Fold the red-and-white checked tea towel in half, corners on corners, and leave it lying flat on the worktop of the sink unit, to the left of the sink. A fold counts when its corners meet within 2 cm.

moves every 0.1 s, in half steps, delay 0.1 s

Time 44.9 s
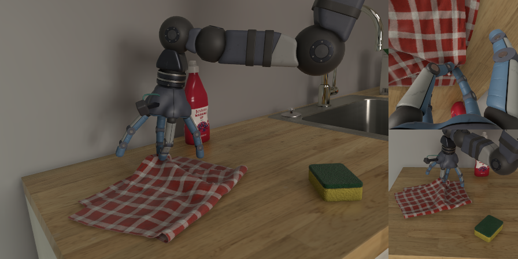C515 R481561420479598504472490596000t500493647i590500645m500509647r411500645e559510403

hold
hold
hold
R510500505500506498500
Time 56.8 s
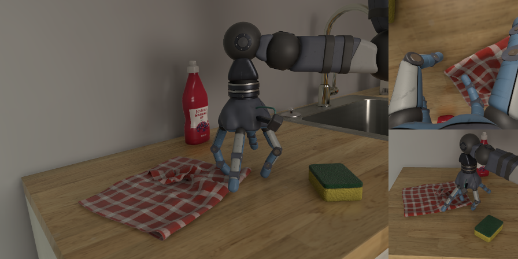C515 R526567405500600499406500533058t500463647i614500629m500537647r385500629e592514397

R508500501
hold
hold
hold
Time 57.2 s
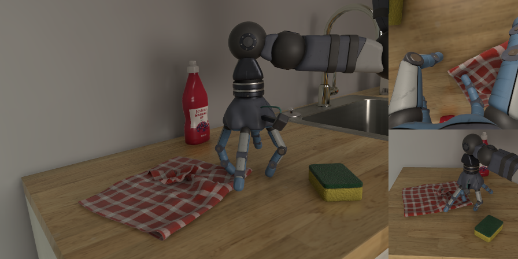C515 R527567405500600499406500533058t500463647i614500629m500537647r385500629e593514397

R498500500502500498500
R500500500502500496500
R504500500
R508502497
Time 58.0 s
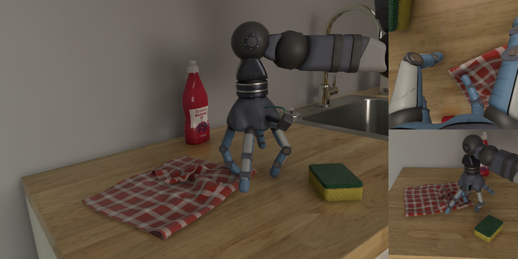C515 R530567404501600500406501533058t500463647i614500629m500537647r385500629e595514397

R512500497
R510500497
hold
hold
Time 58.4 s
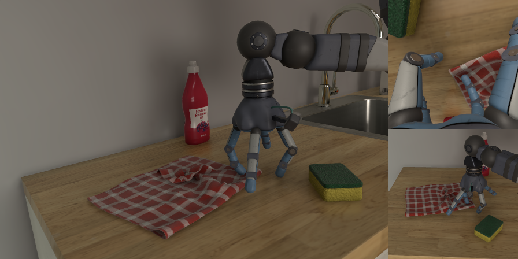C515 R532567403501600500406501533058t500463647i614500629m500537647r385500629e597514397

hold
R500492502500502500500t500505500m500496500
R496484502500508500500t500508500m500493500
R485480509498518500500t500510500m500490500
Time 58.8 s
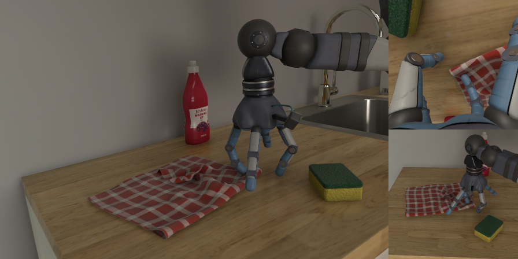C515 R532566403501600500407501535051t500467647i614500629m500534647r385500629e596514397

R475482514496530500500t500506500m500489500
R471486516496536500500t500506500m500494500
R473492516498538500500t500502499m500499499
R473496518498538502500t500506498i498500501m500494498r501500501
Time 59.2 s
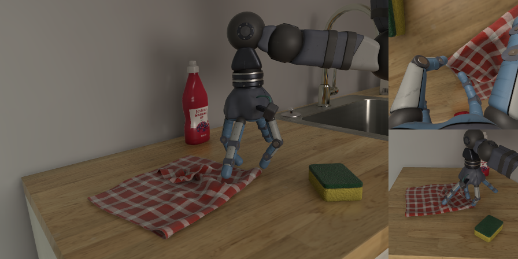C515 R526563407501600497418502558034t500475647i614500629m500525647r385500629e590514397

R473498518498538502500t500502500i501500500m500498500r501500500
R471502518498536500500t500502499i501500500m500497499
R471504516496536500500t500504498i498500502m500493497r503500502
R475508516498534502500t500499501i500500501m500500501r498500499
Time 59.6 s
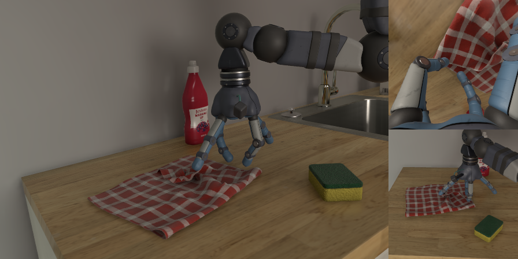C515 R519563410499600495438503578026t500479645i614500629m500521645r387500630e584515398

R479514513498530502500i501500499r499500499
R487516509498518502500i503500497r499500499
R494516504500508500500
R500512500m500501500r498500498
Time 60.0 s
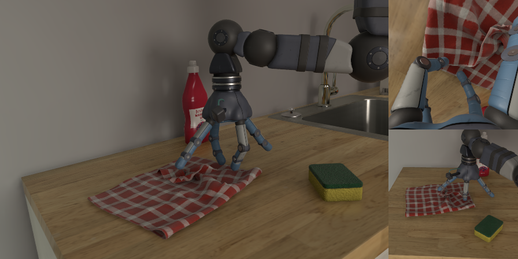C515 R516566412498600494451504587029t500477647i615500629m500522647r389500633e581514399

Rr498500498
hold
hold
R500502500r498500498
R500506500498500500500r495500495
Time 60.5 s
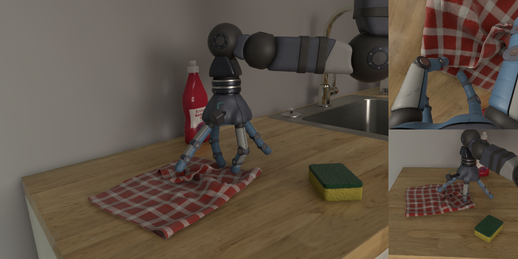C515 R516567412498600494451504587030t500477647i615500629m500523647r391500634e581514399

R500508500
hold
R500504500
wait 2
Rm501502501
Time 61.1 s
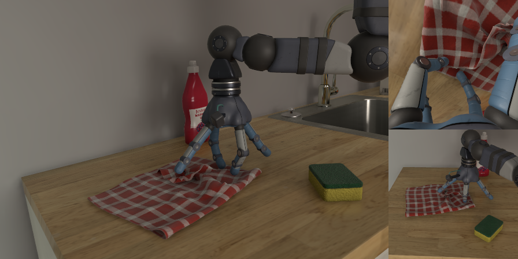C515 R516568413497600494451504587029t500477646i615500629m500522646r390500633e581514399

Rt500500499
hold
Rm501503501
R502502498500498500500t500497500m501507501
R504504496502494500500t500493501m501512502
R506504494504490502500t500490500m501517501
R508502495502488502500t500488500m501521501
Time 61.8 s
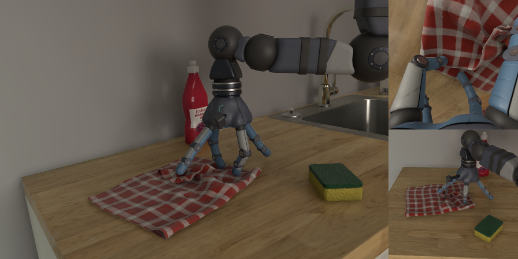C515 R517568412497600496446502584044t500470646i615500629m500530645r390500633e583515398

R510502495500486500500t500486500m501522501
R508502495500486500500t500488500m500519501
R510504495500486500500t500494500
R510504495500486500500t500503500i499500501m499498500r496500496
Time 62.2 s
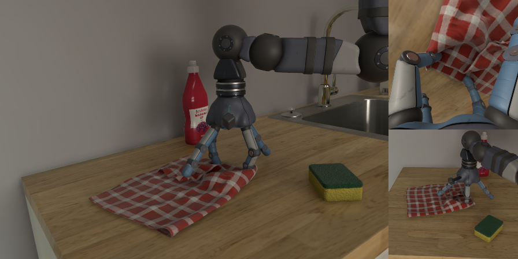C515 R519568411497600496438501578073t500457646i615500629m501547646r390500633e585515398

R508504495500488500500t500510499i496500504m499488499r498500498
R508502497500488498500t500512498i494500505m499481498r501500501
R506502498i494500505r504500503
R502502500498496500500t500505499i494500505r505500504
